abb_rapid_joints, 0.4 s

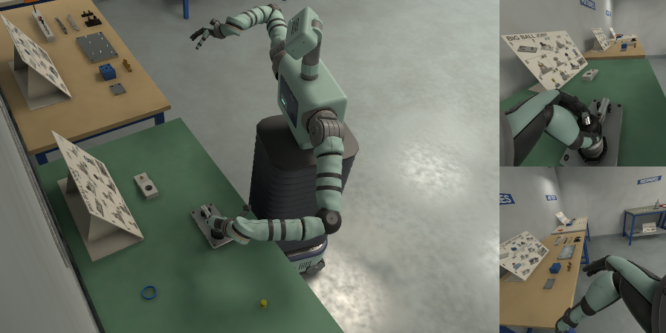R joints -40 84 62 143 -163 106 -67, 358 -459 1149, 78 9 -62, 1 -99 -13, 81, tips 13 -10 103, 18 89 104, 3 90 105. L joints 19 63 -12 91 127 -76 8, 450 320 911, -26 -51 -82, -88 47 -1, 32, tips 13 -15 104, 21 -58 106, 5 -61 105. Torso joints 268. Base. Camera 717 1206 2235, -25 -62 -74, -95 30 8
T_ROB_R: MoveAbsJ [-40.1,84.3,61.7,143.4,-162.8,106.5,-66.9], vmax, fine, tool0;
T_ROB_R: g_MoveTo 80.6;
T_ROB_R: Set_thumb [12.6,-10.3,103.3];
T_ROB_R: Set_index [17.8,89.0,104.3];
T_ROB_R: Set_middle [3.4,89.6,105.3];
T_ROB_L: MoveAbsJ [18.6,62.5,-11.8,91.5,126.8,-75.5,7.9], vmax, fine, tool0;
T_ROB_L: g_MoveTo 31.9;
T_ROB_L: Set_thumb [12.9,-14.9,104.4];
T_ROB_L: Set_index [20.7,-58.2,105.7];
T_ROB_L: Set_middle [5.1,-60.7,105.4];
Set_torso [267.9];
Set_base [0.0,0.0,0.0];

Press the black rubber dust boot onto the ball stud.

T_ROB_R: MoveAbsJ [-40.1,84.3,61.6,143.4,-162.8,106.4,-66.9], vmax, fine, tool0;
T_ROB_L: MoveAbsJ [17.4,62.1,-10.9,92.2,125.7,-74.0,7.1], vmax, fine, tool0;
T_ROB_L: g_MoveTo 16.9;
T_ROB_L: Set_thumb [14.7,-29.5,102.2];
T_ROB_L: Set_index [19.2,-51.2,103.7];
T_ROB_L: Set_middle [4.9,-52.1,102.9];
